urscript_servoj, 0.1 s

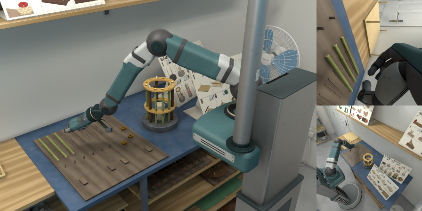R joints -36 59 89 -26 -56, 644 406 968, 69 -11 -71, 21 98 5, 6, tips 18 32 107, 18 62 108, 6 43 74. Torso joints 778. Base. Camera -541 906 1764, 67 -56 -48, -65 -76 -2
servoj([-0.6352, 1.0349, 1.5482, -0.4475, -0.9774])
rq_move(240)
set_thumb([0.018, 0.032, 0.107])
set_index([0.018, 0.062, 0.108])
set_middle([0.006, 0.043, 0.074])
set_torso([0.778])
set_base([0.000, 0.000, 0.0000])

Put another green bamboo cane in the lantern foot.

servoj([-0.6626, 1.1462, 1.4481, -0.5065, -1.0973])
rq_move(242)
set_thumb([0.018, 0.033, 0.106])
set_middle([0.007, 0.044, 0.074])
set_base([0.000, 0.000, 0.0002])
